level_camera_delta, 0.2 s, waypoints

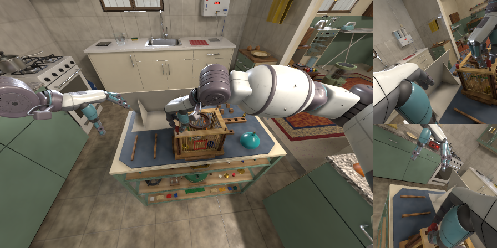R -36 389 360, -1 100 2, -84 -2 55, 3, tips 22 42 153, 24 75 155, 9 55 81. L -297 350 377, 26 96 15, -46 25 -85, 119, tips 21 14 152, 30 -129 154, 5 -130 155. Base. Head -14 46. Camera 628, 0 72 70, 100 0 0

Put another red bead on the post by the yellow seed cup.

R500508500499500499497t501504499i501496498m500500500 L500499499499500499500t500499501i500501500m500500500 B501500500 E501500
